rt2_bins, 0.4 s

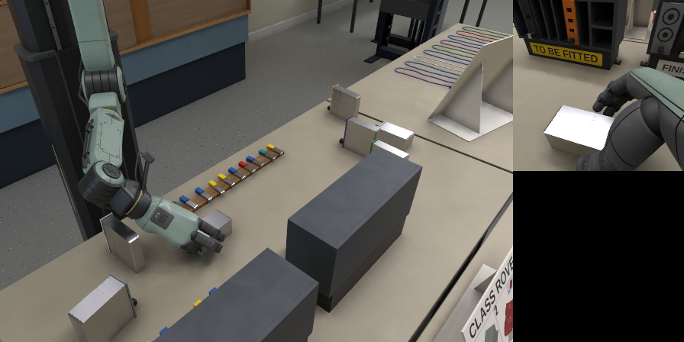R 497 -17 41, -9 56 -82, 99 14 -1, 72, tips 19 11 149, 31 102 150, 8 102 150, -14 48 79. Base. Camera 1099 -402 754, -59 54 -60, 68 73 0

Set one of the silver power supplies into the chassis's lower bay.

0 128 129 124 128 128 128 96 128 128 128 128 128 128 128 128 128 128 128 128 128 128 128
